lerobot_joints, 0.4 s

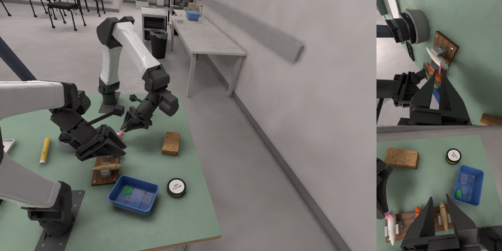R joints 86 -17 134 67 126 -102, 206 -126 112, 58 -9 -81, 11 -98 19, 32. L joints 44 20 104 62 40 -32, 183 17 70, -59 -50 -64, 70 7 -71, 14. Camera 325 -536 567, 14 75 -64, 99 -9 11
{"right_j1.pos": 86.3, "right_j2.pos": -17.4, "right_j3.pos": 134.3, "right_j4.pos": 67.1, "right_j5.pos": 125.8, "right_j6.pos": -102.1, "right_grip.pos": 42, "left_j1.pos": 44.4, "left_j2.pos": 19.8, "left_j3.pos": 104.3, "left_j4.pos": 62.3, "left_j5.pos": 39.7, "left_j6.pos": -31.9, "left_grip.pos": 19}

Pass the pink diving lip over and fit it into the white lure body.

{"right_j1.pos": 86.3, "right_j2.pos": -17.4, "right_j3.pos": 134.3, "right_j4.pos": 67.1, "right_j5.pos": 125.8, "right_j6.pos": -102.1, "right_grip.pos": 42, "left_j1.pos": 39.5, "left_j2.pos": 20.2, "left_j3.pos": 98.0, "left_j4.pos": 69.9, "left_j5.pos": 40.5, "left_j6.pos": -37.8, "left_grip.pos": 54}
